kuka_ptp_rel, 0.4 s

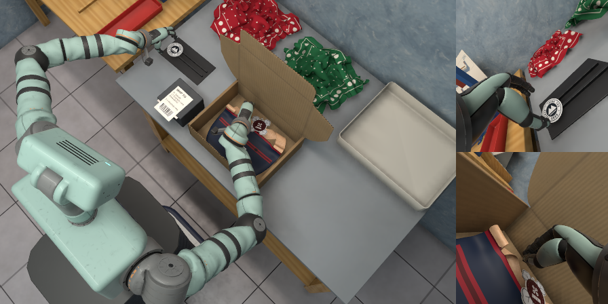R joints 58 20 -59 75 16 -50 73, 622 34 41, 37 15 -91, 84 35 40, 0, tips 12 35 104, 18 42 105, 4 41 105. L joints 45 76 -52 92 50 -37 63, 594 412 84, 24 1 -97, -97 -3 -24, 57, tips 13 -4 105, 18 -74 105, 4 -74 105. Torso joints 237. Base. Camera 165 -379 1367, 22 25 -94, 71 -70 -3

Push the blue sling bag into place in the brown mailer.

R: PTP_REL {A1 -0.52, A2 -1.20, A3 -1.09, A4 -2.58, A5 2.21, A6 0.56, A7 -1.59}
R: SET_thumb({thumb_x 1.0, thumb_y 6.5, thumb_z -2.9})
R: SET_index({index_x -0.6, index_y -6.5, index_z -2.4})
R: SET_middle({middle_x -0.1, middle_y -2.2, middle_z -0.6})
L: PTP_REL {A1 0.04, A2 -0.05, A3 -0.06, A4 -0.17, A5 0.08, A6 0.12, A7 -0.15}
L: GRIP(57.3)
